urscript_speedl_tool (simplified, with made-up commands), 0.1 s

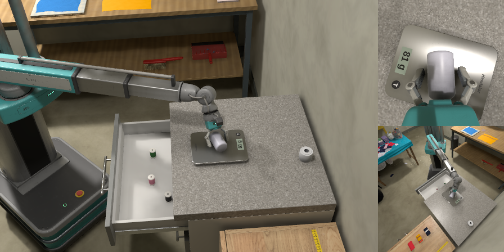R 61 1302 1219, 22 81 -55, -93 -1 -37, 63. Camera 2209, -3 70 71, 100 4 0

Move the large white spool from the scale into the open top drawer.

speedl(in_tool([0.000, 0.000, 0.000, 0.00, 0.00, 0.00]), a=5)
rq_move(27)
